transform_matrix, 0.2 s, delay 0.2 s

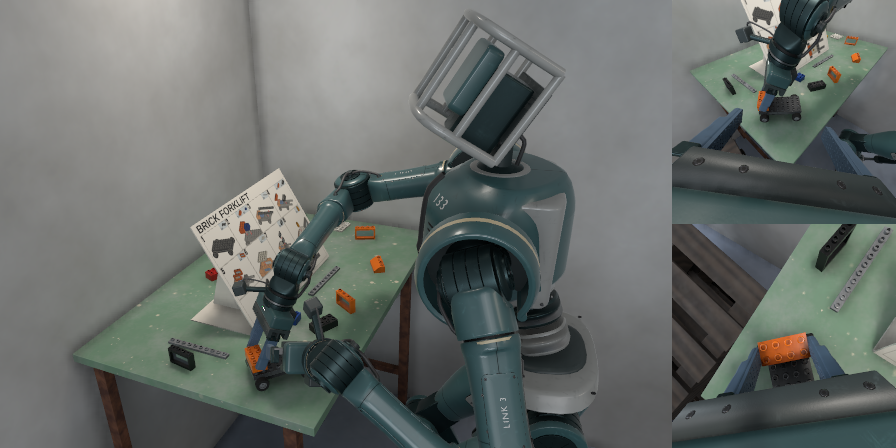R 479 108 61, 33 27 -90, 62 -78 -1, 63. L 336 206 172, 51 -70 -49, -85 -48 -20, 110. Base. Camera 40 964 802, 26 -87 -43, -96 -28 -3
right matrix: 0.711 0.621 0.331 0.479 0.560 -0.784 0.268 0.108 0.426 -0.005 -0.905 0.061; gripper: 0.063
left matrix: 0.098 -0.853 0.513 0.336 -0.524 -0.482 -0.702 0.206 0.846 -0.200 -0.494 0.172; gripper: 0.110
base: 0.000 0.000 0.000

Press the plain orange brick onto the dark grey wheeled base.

right matrix: 0.711 0.621 0.331 0.478 0.560 -0.784 0.268 0.108 0.426 -0.005 -0.905 0.058; gripper: 0.053
left matrix: 0.097 -0.853 0.513 0.336 -0.524 -0.482 -0.702 0.206 0.846 -0.201 -0.494 0.172
